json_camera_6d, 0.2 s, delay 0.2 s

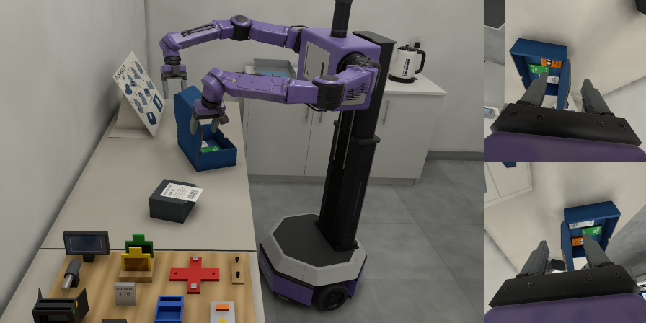R -271 -266 1725, 7 99 9, 91 -10 40, 64. L -134 -112 1456, -26 62 74, -91 10 -40, 64. Base. Camera 793, 6 -88 -47
{"right": {"position": [-0.271, -0.266, 1.725], "rotation": [-0.409, -0.057, 0.911, 0.910, -0.103, 0.402], "gripper": 0.064}, "left": {"position": [-0.134, -0.112, 1.456], "rotation": [0.328, 0.776, -0.539, -0.909, 0.103, -0.405], "gripper": 0.064}, "base": [0.000, 0.000, 0.000]}

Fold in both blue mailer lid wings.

{"right": {"position": [-0.265, -0.267, 1.726], "rotation": [-0.283, -0.070, 0.957, 0.958, -0.071, 0.278], "gripper": 0.000}, "left": {"position": [-0.131, -0.113, 1.458], "rotation": [0.446, 0.756, -0.480, -0.849, 0.188, -0.493], "gripper": 0.000}, "base": [0.000, 0.000, 0.000]}
